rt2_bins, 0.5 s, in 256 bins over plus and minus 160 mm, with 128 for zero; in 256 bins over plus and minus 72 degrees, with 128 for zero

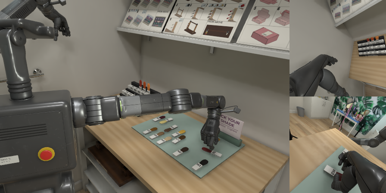R 4 -770 44, -18 -10 -98, -59 81 3, 16, tips 17 25 106, 17 69 107, 6 44 74, -10 40 66, -22 39 60. L 510 -123 509, 7 -4 -100, -86 50 -8, 96, tips 15 12 123, 21 -106 124, 4 -106 125, -13 -107 122, -28 -104 102. Base. Camera -660 -179 650, 87 -30 -39, -31 -95 3

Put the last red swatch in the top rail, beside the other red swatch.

0 125 126 119 127 129 124 211 128 128 128 128 128 128 128 128 128 128 128 128 128 128 128 128 128 128 128 128 128 0 128 128 128 128 128 128 128 128 128 128 128 128 128 128 128 128 128 128
